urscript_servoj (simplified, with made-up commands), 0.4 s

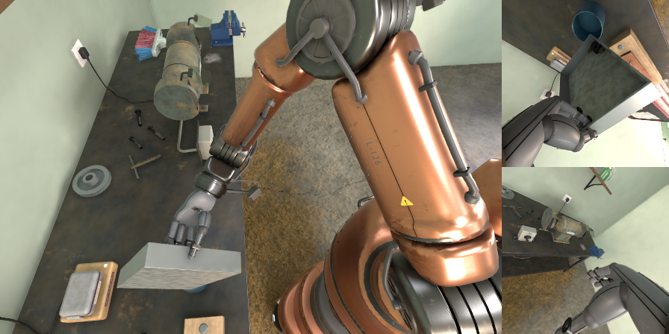R joints -42 -4 -30 125 -50 34 41, 419 -180 501, 0 0 -100, 100 0 0, 81, tips 13 -10 103, 18 89 104, 3 90 105, -11 90 102. L joints -24 50 -46 117 120 -64 -149, 293 411 353, -82 57 2, -43 -64 63, 0, tips 12 -33 104, 18 -41 104, 4 -46 103, -10 -50 99. Torso joints 394. Camera 124 388 814, 47 -32 -82, -58 -82 -1
right: servoj([-0.7390, -0.0764, -0.5288, 2.1779, -0.8705, 0.5855, 0.7179])
right: rq_move(0)
right: set_thumb([0.013, -0.010, 0.103])
right: set_index([0.018, 0.089, 0.104])
right: set_middle([0.003, 0.090, 0.105])
right: set_ring([-0.011, 0.090, 0.102])
left: servoj([-0.4132, 0.8712, -0.7978, 2.0405, 2.0871, -1.1152, -2.6072])
left: rq_move(255)
left: set_thumb([0.012, -0.033, 0.104])
left: set_index([0.018, -0.041, 0.104])
left: set_middle([0.004, -0.046, 0.103])
left: set_ring([-0.010, -0.050, 0.099])
set_torso([0.394])

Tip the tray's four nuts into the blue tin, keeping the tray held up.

right: servoj([-0.7386, -0.0783, -0.5293, 2.1792, -0.8705, 0.5853, 0.7168])
left: servoj([-0.3923, 1.0201, -0.7740, 1.9331, 2.1207, -1.2488, -2.6917])
left: set_thumb([0.026, -0.070, 0.078])
left: set_index([0.016, -0.026, 0.096])
left: set_middle([0.004, -0.031, 0.094])
left: set_ring([-0.010, -0.043, 0.095])
